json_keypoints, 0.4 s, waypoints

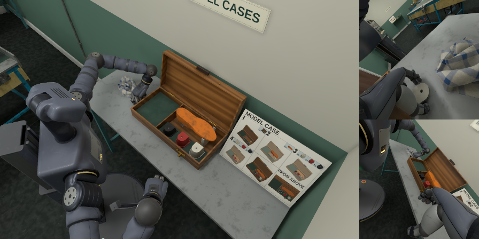R 310 -280 271, 0 0 -100, 34 94 0, 76, tips 15 1 125, 21 92 126, 4 93 126, -12 93 122, -27 92 108. L 367 432 15, 0 0 -100, 92 39 0, 60, tips 15 -9 125, 23 -84 126, 6 -84 125, -10 -40 66, -21 -39 60. Base. Camera 321 -561 1122, 18 56 -81, 95 -30 0
{"right": {"points": [310.1, -279.9, 390.9, 293.5, -324.8, 270.8, 326.2, -234.4, 270.9], "thumb": [15.2, 1.3, 124.6], "index": [20.9, 92.4, 125.5], "middle": [4.4, 92.6, 125.6], "ring": [-12.4, 93.4, 121.9], "little": [-27.1, 92.3, 108.1]}, "left": {"points": [366.7, 431.7, 134.8, 403.2, 447.5, 14.8, 329.9, 416.2, 14.8], "thumb": [15.4, -9.3, 124.5], "index": [23.4, -83.9, 125.5], "middle": [6.1, -84.0, 125.5], "ring": [-9.7, -40.1, 66.2], "little": [-21.3, -39.2, 59.6]}, "base": [0.0, 0.0, 0.000]}

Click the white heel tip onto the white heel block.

{"right": {"points": [309.8, -280.3, 390.8, 293.1, -325.2, 270.7, 325.8, -234.8, 270.9], "thumb": [15.4, 0.9, 124.9], "index": [21.0, 92.3, 125.5], "middle": [4.4, 92.4, 125.6], "ring": [-12.5, 93.2, 121.9], "little": [-27.5, 93.1, 107.5]}, "left": {"points": [366.5, 431.1, 131.3, 396.2, 444.7, 11.3, 336.1, 418.5, 11.4], "thumb": [15.4, -21.1, 123.5], "index": [23.4, -77.6, 124.5], "middle": [6.2, -77.6, 124.1], "ring": [-9.7, -40.1, 63.2], "little": [-21.3, -39.2, 56.6]}}
